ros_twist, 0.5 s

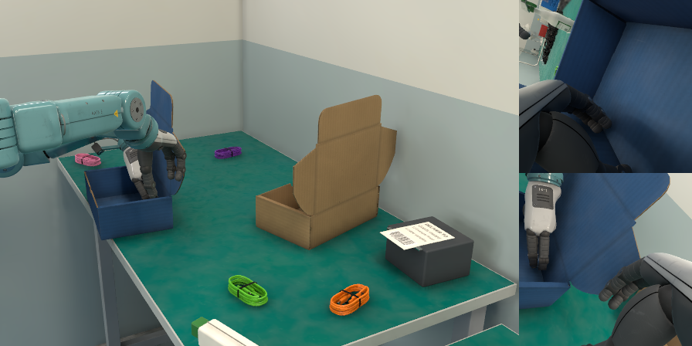R 646 14 945, 9 11 -99, 66 74 14, 56, tips 15 11 124, 21 82 125, 4 83 125. L 641 221 818, 36 -3 -93, 0 100 -3, 51, tips 16 -19 124, 20 -82 125, 6 -86 124. Base. Camera 536 -1090 1374, 25 90 -35, 96 -27 0

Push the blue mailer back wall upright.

right_twist: {linear: {x: 0.000, y: 0.000, z: 0.000}, angular: {x: 0.00, y: 0.00, z: 0.00}}
right_gripper: {position: 0.056}
right_thumb: {thumb_x: 0.000, thumb_y: 0.000, thumb_z: 0.000}
right_index: {index_x: 0.000, index_y: 0.000, index_z: 0.000}
right_middle: {middle_x: 0.001, middle_y: -0.002, middle_z: -0.001}
left_twist: {linear: {x: 0.070, y: 0.024, z: -0.002}, angular: {x: 0.00, y: -0.01, z: 0.14}}
left_gripper: {position: 0.067}
left_thumb: {thumb_x: 0.000, thumb_y: 0.007, thumb_z: 0.000}
left_index: {index_x: -0.001, index_y: -0.005, index_z: -0.001}
left_middle: {middle_x: 0.000, middle_y: -0.002, middle_z: 0.001}
cmd_vel: {linear: {x: 0.000, y: 0.000}, angular: {z: 0.000}}
